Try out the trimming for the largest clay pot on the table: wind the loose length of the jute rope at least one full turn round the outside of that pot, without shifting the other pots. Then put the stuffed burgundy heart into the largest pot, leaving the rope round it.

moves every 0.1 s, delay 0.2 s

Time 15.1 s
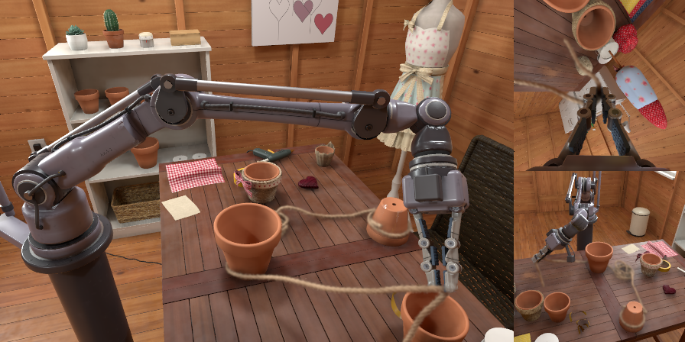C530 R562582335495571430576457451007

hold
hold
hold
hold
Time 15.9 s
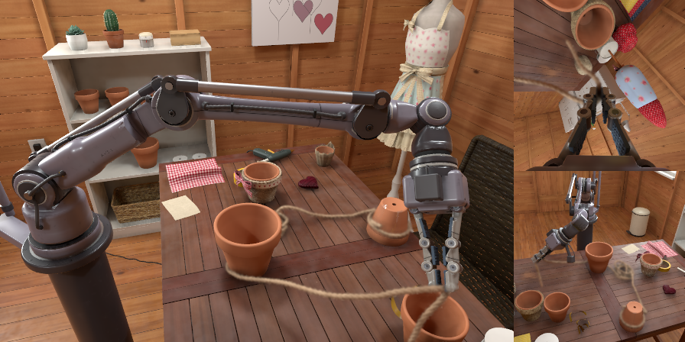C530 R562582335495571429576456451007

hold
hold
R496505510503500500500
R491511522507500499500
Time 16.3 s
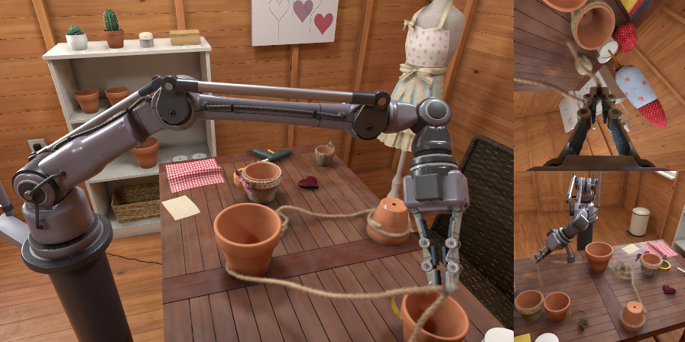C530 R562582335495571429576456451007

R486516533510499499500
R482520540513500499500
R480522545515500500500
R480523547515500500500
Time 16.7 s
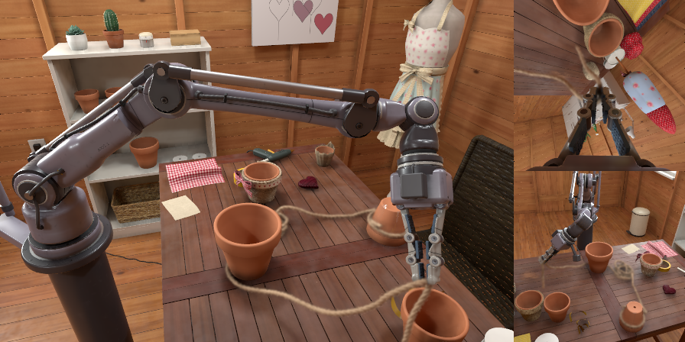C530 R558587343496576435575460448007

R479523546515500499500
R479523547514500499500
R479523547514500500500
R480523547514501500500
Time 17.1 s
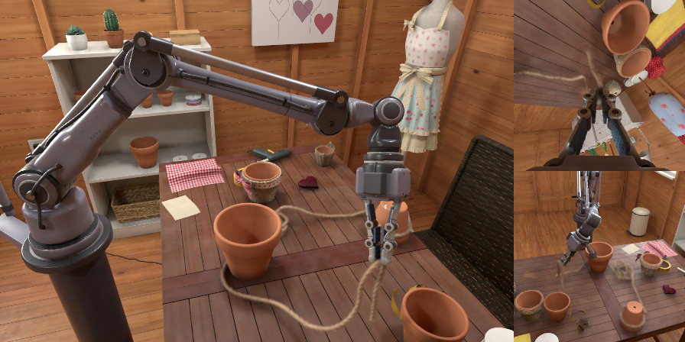C530 R550596362497588453575470441007

R480523546514501499500
R480523546513500499500
R480524545512500500500
R480524546511500500500
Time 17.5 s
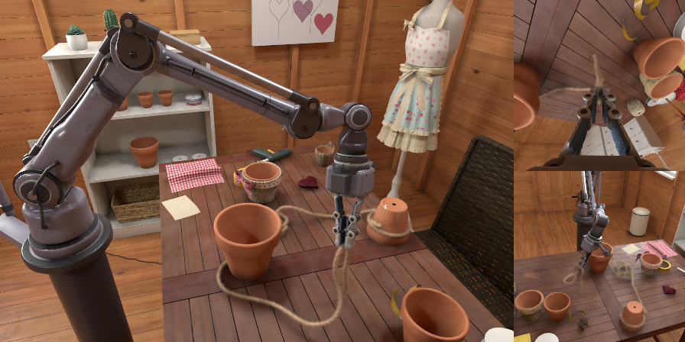C530 R541607383499596471574482436007

R480523546511500500500
R480523545511500500500
R479522546510499500500
R478519547509498499500
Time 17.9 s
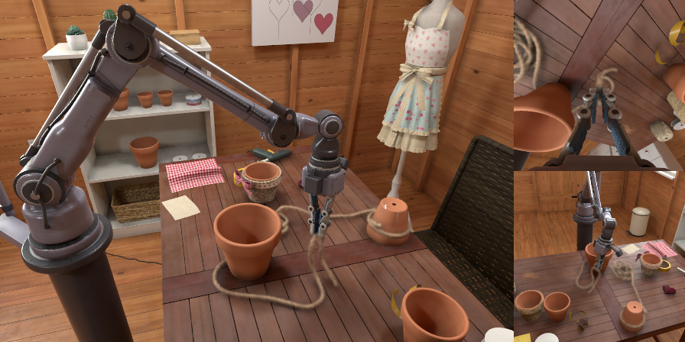C530 R532617402499599487574492434007

R474512545506493500500
R469505543502488500500
R463501538500486500500
R457500533500485501500
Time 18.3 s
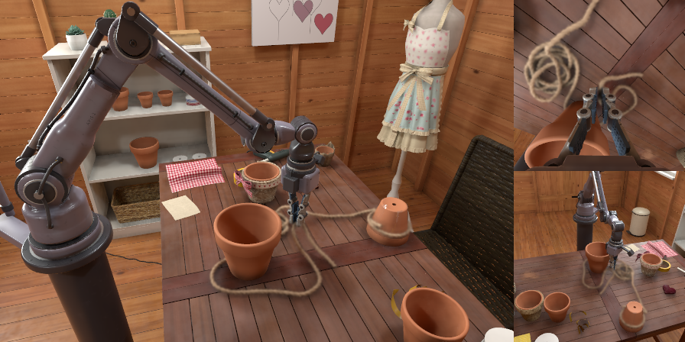C530 R522625422500600500578499437007

R452499524501485501500
R449499516500485500500
R447500506500485500500
R446500497500485501500
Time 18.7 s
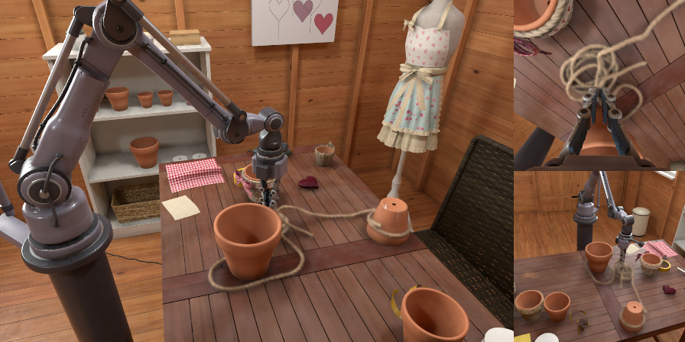C530 R504625436500600500589500455007

R448500487500486501500
R451500479500486501500
R455500470500485501500
R460499463500485501500
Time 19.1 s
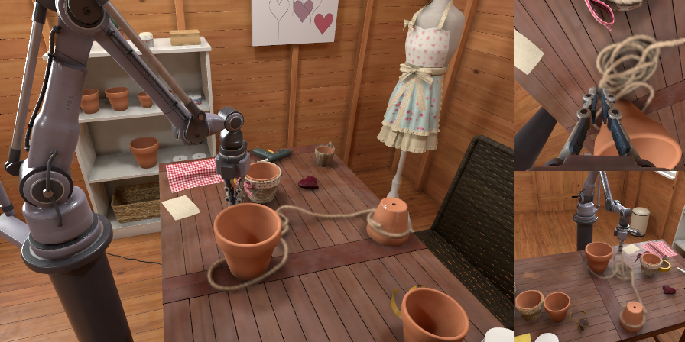C530 R482625436501600500597499475007

R468499457500485500500
R476500452499486500500
R485500448499486500500
R493500446499485500500
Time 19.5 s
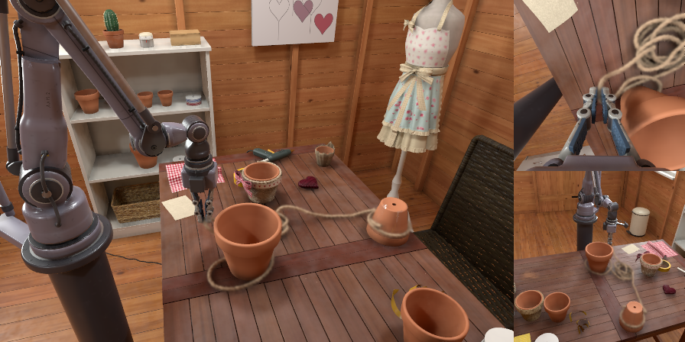C530 R464625421501600501600499498007

R503500446499485500500
R511500446498486500500
R519500450496486501500
R525500454493487502500
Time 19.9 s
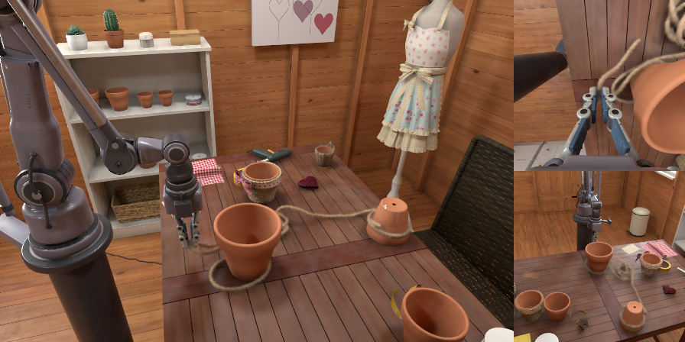C530 R460625398500600501598499519007

R530500462490488503500
R535500469488490505500
R543501476490493508500
R549503482493495511500
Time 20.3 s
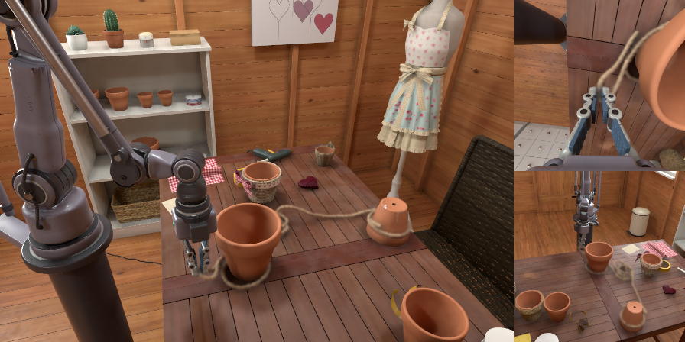C530 R469625379498600493593504538007

R552505490498498512500
R553508500502500511500
R549513510506501510500
R545517517510502510500
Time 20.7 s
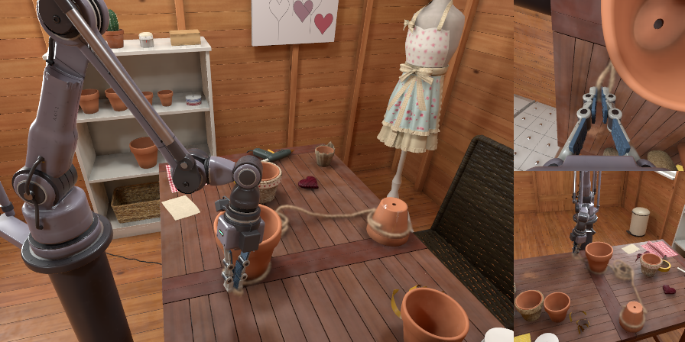C530 R489626372484597483587522544007

R536520520512502509500
R528521520512502507500
R520522520510502505500
R516522520509502503500
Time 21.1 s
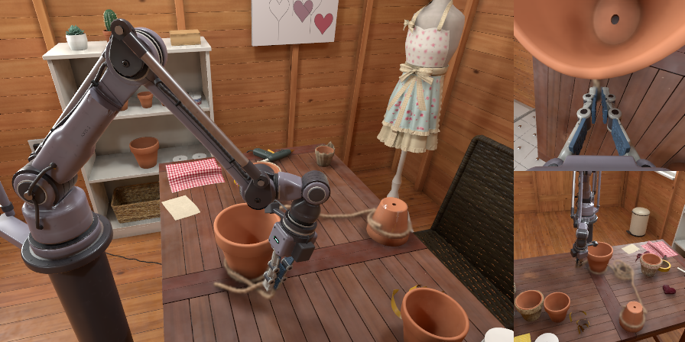C530 R508633378469595496584530545007

R511520517507501502500
R508516513506501502500
R504508507
hold
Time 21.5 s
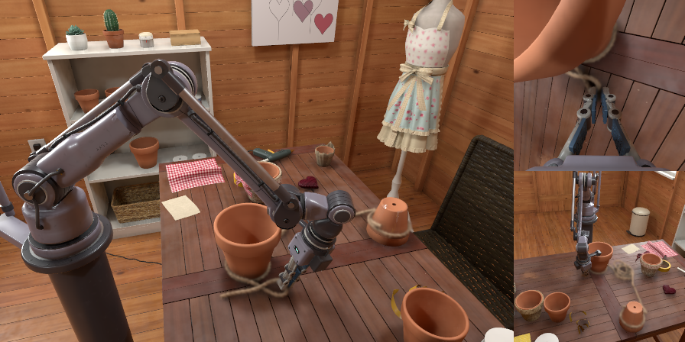C530 R515642386463592509583529547007

R500500500
hold
hold
R500500499500500500519
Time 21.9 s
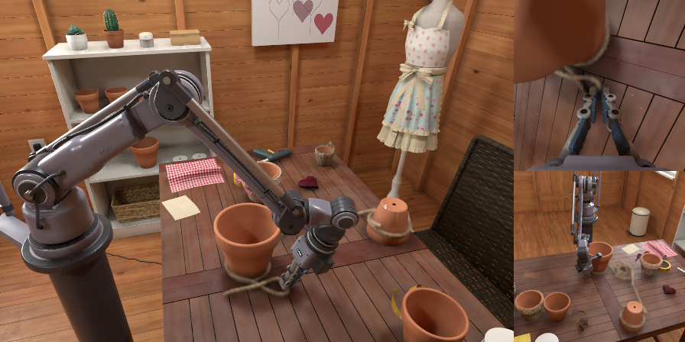C530 R517644388462592512583528547007

hold
hold
hold
R501499500
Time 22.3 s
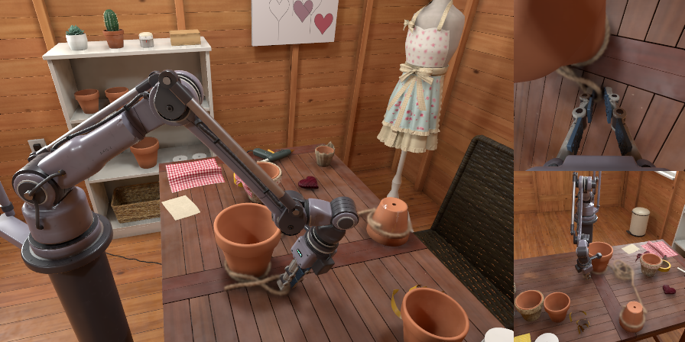C530 R516644387462592512583528547025

R504492499
R507483498
R510474498
R512467498
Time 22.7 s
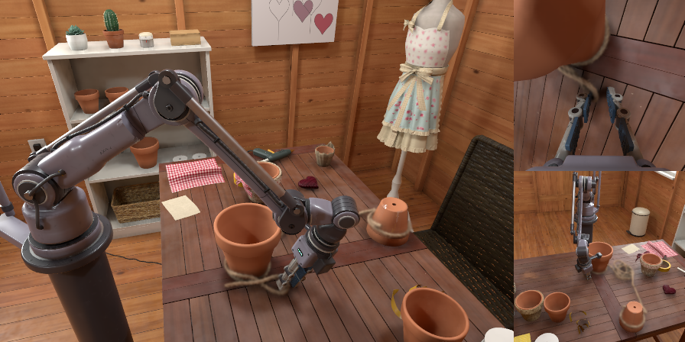C530 R517643387462592512583528547026

R513462502499502499500
R513460508499505498500
R512458517499508496500
R511456524498510495540
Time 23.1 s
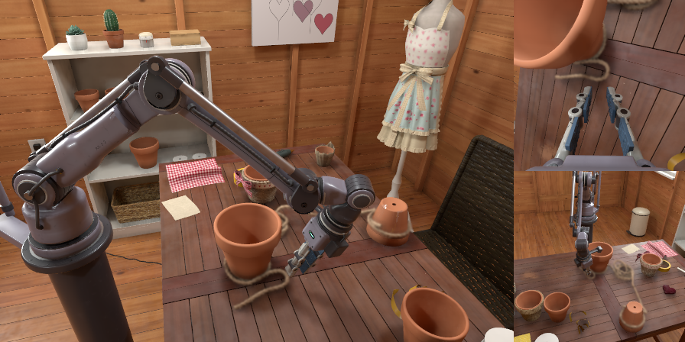C530 R522629387463592512584528546026

R511459532497511494540
R510465539497512494540
R509477546497512494535
R508488552498512494500
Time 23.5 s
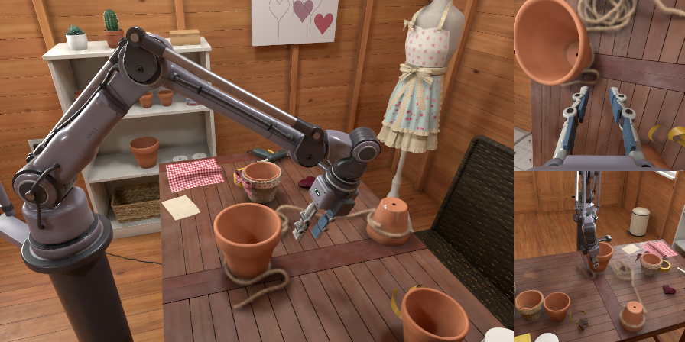C530 R527611396471595514591523534048

R508497555498512494500
R508502554498511494500
R507504553498511494500
R506504554498511494500
